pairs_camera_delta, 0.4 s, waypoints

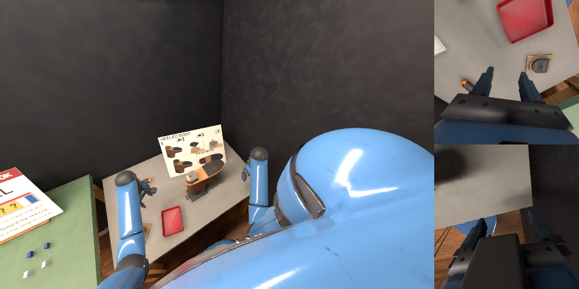R 198 176 850, 3 57 82, 87 -42 27, 94. L -377 296 771, 2 67 74, -27 72 -64, 55. Base. Camera 935, 0 -65 -76

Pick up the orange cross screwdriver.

R: position x=+1 y=+1 z=+1 rotation rx=+0.5 ry=-0.1 rz=-0.6 | L: position x=+0 y=+0 z=+0 | base forward=+60 left=-1 turn_left=-6.6
